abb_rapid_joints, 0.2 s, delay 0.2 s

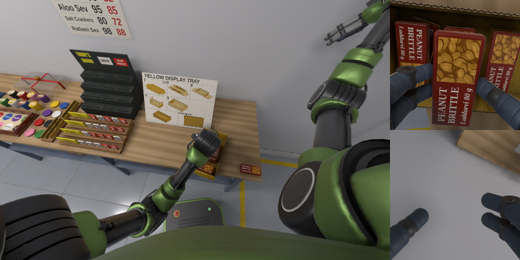R joints 42 72 68 0 -101 -138, 644 -649 471, 37 25 -89, -29 95 14, 55, tips 0 -37 145, 12 36 146, -12 35 147. L joints -52 7 120 -16 -90 -161, 379 -112 106, 0 0 -100, 89 -46 0, 40, tips 0 29 145, 12 -28 146, -12 -28 146. Torso joints 598. Base. Camera 102 -12 769, 52 -6 -85, -12 -99 0
T_ROB_R: MoveAbsJ [42.2,72.5,68.1,0.4,-101.4,-137.9], vmax, fine, tool0;
T_ROB_R: g_MoveTo 55.3;
T_ROB_R: Set_thumb [0.0,-36.9,145.1];
T_ROB_R: Set_index [11.5,35.6,146.4];
T_ROB_R: Set_middle [-11.5,35.4,146.6];
T_ROB_L: MoveAbsJ [-51.9,7.0,120.4,-15.7,-89.9,-160.7], vmax, fine, tool0;
T_ROB_L: g_MoveTo 39.9;
T_ROB_L: Set_thumb [0.0,28.5,145.0];
T_ROB_L: Set_index [11.5,-28.4,146.4];
T_ROB_L: Set_middle [-11.5,-28.4,146.4];
Set_torso [597.8];
Set_base [0.0,0.0,0.0];

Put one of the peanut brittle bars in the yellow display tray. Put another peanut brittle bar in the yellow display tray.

T_ROB_R: g_MoveTo 55.8;
T_ROB_R: Set_thumb [0.0,-37.1,145.1];
T_ROB_R: Set_index [11.5,36.0,146.4];
T_ROB_R: Set_middle [-11.5,35.8,146.7];
T_ROB_L: MoveAbsJ [-51.9,5.2,118.1,-15.7,-85.9,-159.7], vmax, fine, tool0;
T_ROB_L: g_MoveTo 25.2;
T_ROB_L: Set_thumb [0.0,15.2,141.3];
T_ROB_L: Set_index [11.5,-17.8,143.7];
T_ROB_L: Set_middle [-11.5,-17.8,143.7];
Set_base [0.0,0.1,0.0];
